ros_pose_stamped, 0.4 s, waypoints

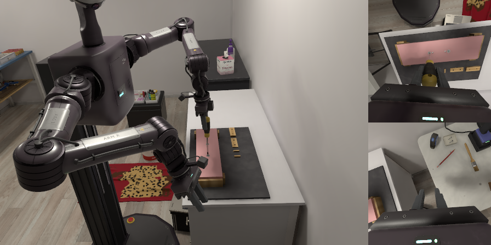R 455 -306 223, 45 -8 -89, -17 -99 0, 26. L 417 156 228, 8 0 -100, 6 100 1, 31. Base. Camera 551 -907 863, -18 85 -50, 98 17 -7
right_pose: {position: {x: 0.4548, y: -0.3057, z: 0.2226}, orientation: {x: 0.969, y: -0.082, z: 0.232, w: 0.019}}
right_gripper: {position: 0.0262}
left_pose: {position: {x: 0.4174, y: 0.1560, z: 0.2278}, orientation: {x: 0.029, y: 0.999, z: 0.001, w: 0.042}}
left_gripper: {position: 0.0313}
base: {forward: 0.0000, left: 0.0000, turn_left: 0.000}

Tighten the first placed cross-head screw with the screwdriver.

right_pose: {position: {x: 0.4549, y: -0.3054, z: 0.2227}, orientation: {x: 0.969, y: -0.081, z: 0.234, w: 0.021}}
left_pose: {position: {x: 0.4173, y: 0.1557, z: 0.2205}, orientation: {x: 0.029, y: 0.999, z: 0.001, w: 0.042}}
left_gripper: {position: 0.0003}
base: {forward: -0.0003, left: 0.0001, turn_left: 0.000}
